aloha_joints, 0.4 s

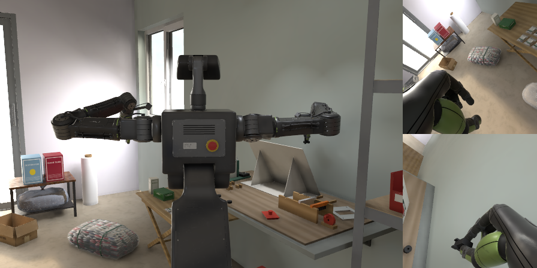R joints 64 96 -56 85 99 -47 -19, 460 -611 296, 25 -12 -96, 97 7 24, 0, tips 15 36 124, 16 57 125, 7 45 63, -10 43 56, -22 42 51. L joints 86 88 -56 144 78 -97 71, 330 328 309, 0 1 -100, -94 -34 -1, 9, tips 15 -29 124, 15 -64 125, 7 -44 74, -10 -40 66, -22 -39 60. Torso joints 423. Base. Camera -1331 65 571, 99 -6 -14, -6 -100 0
[1.500, 1.540, -0.984, 2.510, 1.354, -1.695, 1.236, 0.10, 0.015, -0.029, 0.124, 0.015, -0.064, 0.125, 0.007, -0.044, 0.074, -0.010, -0.040, 0.066, -0.022, -0.039, 0.060, 1.119, 1.679, -0.980, 1.476, 1.731, -0.824, -0.330, 0.00, 0.015, 0.036, 0.124, 0.016, 0.057, 0.125, 0.007, 0.045, 0.063, -0.010, 0.043, 0.056, -0.022, 0.042, 0.051, 0.423, 0.000, 0.000, 0.000]

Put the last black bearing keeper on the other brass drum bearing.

[1.500, 1.539, -0.985, 2.509, 1.355, -1.695, 1.235, 0.10, 0.015, -0.030, 0.124, 0.015, -0.064, 0.125, 0.007, -0.044, 0.074, -0.010, -0.040, 0.066, -0.022, -0.040, 0.059, 1.135, 1.645, -0.956, 1.446, 1.749, -0.857, -0.387, 0.00, 0.016, 0.045, 0.121, 0.017, 0.048, 0.122, 0.007, 0.045, 0.063, -0.010, 0.043, 0.056, -0.021, 0.042, 0.050, 0.423, 0.000, 0.000, 0.000]
